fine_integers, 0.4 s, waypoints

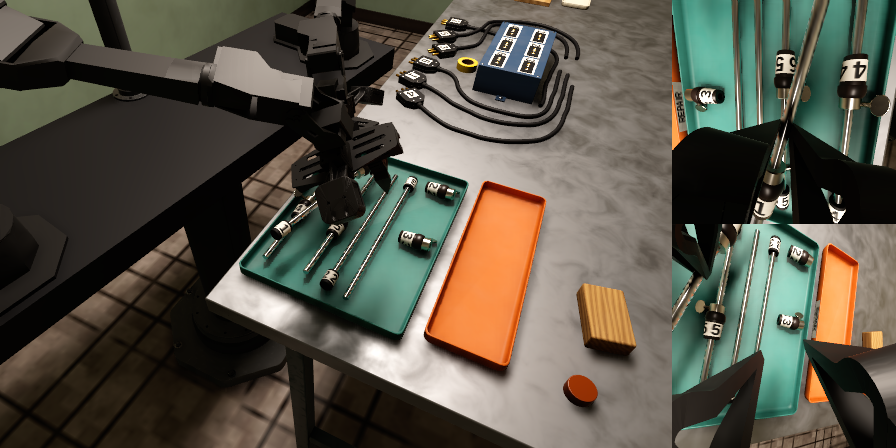R 522 -98 145, 28 44 -85, 72 49 49, 38. L 427 -27 77, 30 -12 -95, -95 9 -31, 9. Camera 754 -538 587, -39 58 -72, 82 57 2
52204,-9761,14478,13187,26655,8288,3766,42741,-2671,7697,-19781,22023,-4411,946

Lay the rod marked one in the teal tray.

52610,-9953,14262,8743,26898,6580,3766,40916,-2630,4923,-22481,20011,-2816,0
